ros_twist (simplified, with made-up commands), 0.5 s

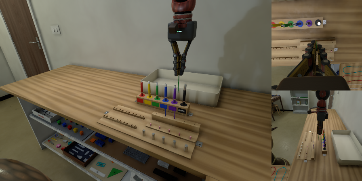R 700 -178 231, 0 -1 -100, -19 -98 1, 2. Base. Camera 100 -235 436, 83 35 -44, 36 -93 -7

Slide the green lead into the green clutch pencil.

twist: {linear: {x: 0.135, y: 0.175, z: 0.050}, angular: {x: 0.00, y: 0.00, z: 0.00}}
gripper: {position: 0.000}
cmd_vel: {linear: {x: 0.000, y: 0.000}, angular: {z: 0.000}}
